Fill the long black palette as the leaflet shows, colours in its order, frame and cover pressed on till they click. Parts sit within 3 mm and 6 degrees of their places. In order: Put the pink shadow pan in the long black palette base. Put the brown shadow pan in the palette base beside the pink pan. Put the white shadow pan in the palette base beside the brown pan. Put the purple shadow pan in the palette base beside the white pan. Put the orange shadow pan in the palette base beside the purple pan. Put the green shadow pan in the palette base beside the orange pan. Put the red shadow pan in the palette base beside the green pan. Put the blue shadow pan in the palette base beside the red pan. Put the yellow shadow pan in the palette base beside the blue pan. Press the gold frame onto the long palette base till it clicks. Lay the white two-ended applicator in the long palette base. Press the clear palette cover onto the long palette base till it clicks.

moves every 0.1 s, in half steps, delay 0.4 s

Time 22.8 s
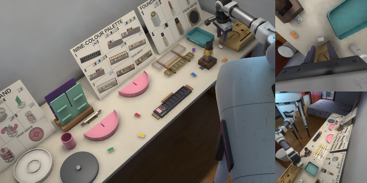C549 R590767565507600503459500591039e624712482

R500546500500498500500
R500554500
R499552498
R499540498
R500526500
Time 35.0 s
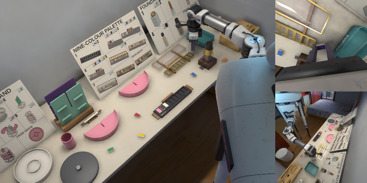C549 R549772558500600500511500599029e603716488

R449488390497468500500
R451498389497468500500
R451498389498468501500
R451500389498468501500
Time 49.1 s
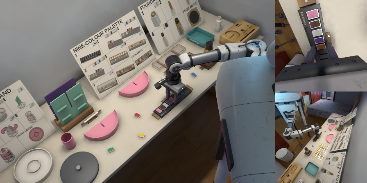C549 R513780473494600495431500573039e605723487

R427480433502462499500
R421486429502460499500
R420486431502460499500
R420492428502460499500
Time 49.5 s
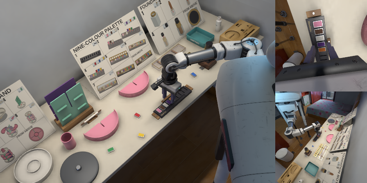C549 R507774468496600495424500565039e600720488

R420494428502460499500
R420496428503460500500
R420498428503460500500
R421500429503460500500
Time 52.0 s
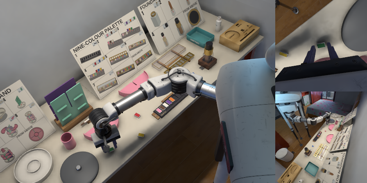C549 R439779408500600500409500458039e519719449

R500500500500500500485
hold
hold
hold
hold
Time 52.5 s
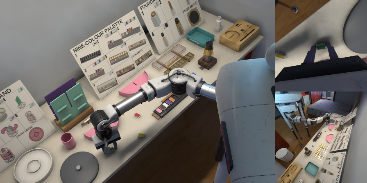C549 R439781408500600500409500458039e519720449

hold
R500498500500500500492
R500490500
R504478502500502500500
R521464517500510500500
R540454535500518500500
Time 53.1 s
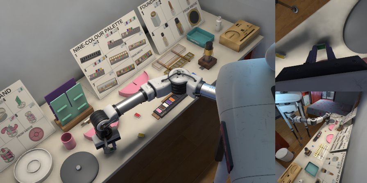C549 R439781408500600500409500458029e519720449

R561458559499530498500
R576472570499536498500
R583484577499540498500e579496578
R586486577500542500500e583500572
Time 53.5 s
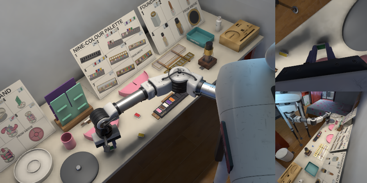C549 R441777409500600500408500460029e520718451

R586490577499542498500
R588492576499542498500
R588496579500542497500
R588498579500542497500
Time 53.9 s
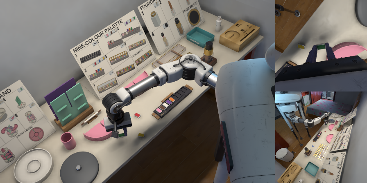C549 R457770424499600500401499486029e538715469

R586500577499542498500
R586502577500542500500
R586506577502542499500
R586508577502542499500
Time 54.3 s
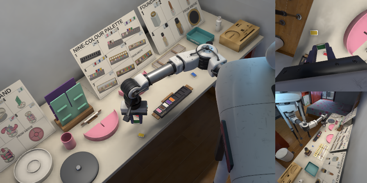C549 R472769437499600500401499512029e552715478

R586510577499540498500
R586512577499540498500e601514509
R585518576500538500500
R580520572502534499500
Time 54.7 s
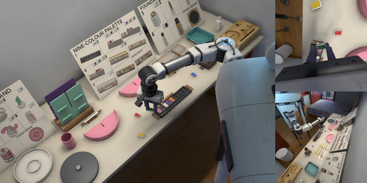C549 R490769453500600500409500540029e574714486

R563524557502524499500
R543526538500514500500
R519522518500504500500
R508512507
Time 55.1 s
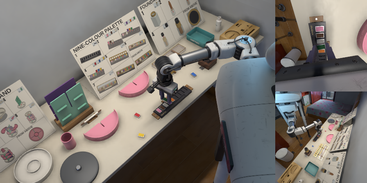C549 R510772470500600500425500567029e600717488

R500504500
hold
hold
R500502500
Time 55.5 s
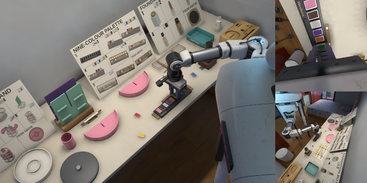C549 R517777477500600500432500573029e606719487

R500506500
R500510500
R500510500
R500508500
R500508500
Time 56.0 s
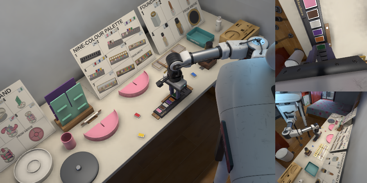C549 R517777477500600500431500573029e606719487

R500506500
hold
hold
R500500500500500500510
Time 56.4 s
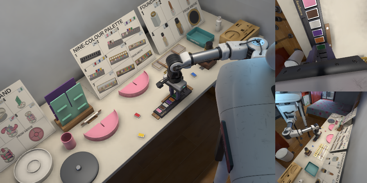C549 R517779477500600500431500573029e606720487

hold
hold
hold
hold
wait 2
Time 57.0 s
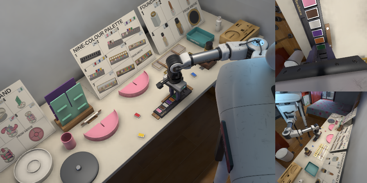C549 R517780477500600500431500573029e606720487

hold
R500490500
R496480498
R477470487500496500500
R453468476500494500500
R426474464500492500500
R410484457500490500500
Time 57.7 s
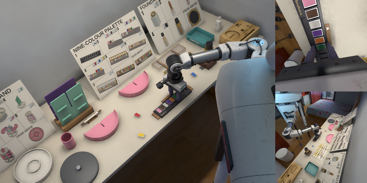C549 R517779477500600500431500573039e606719487

R403492451500488500500
R402496450500488500500
R403500451500488500500
R405504450500488500500
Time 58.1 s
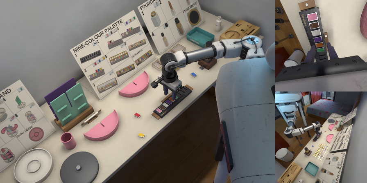C549 R509773473500600500429500570039e597717488

R407508453498490501500
R413510457500490503500e411514471
R433514466
R456518476501496502500
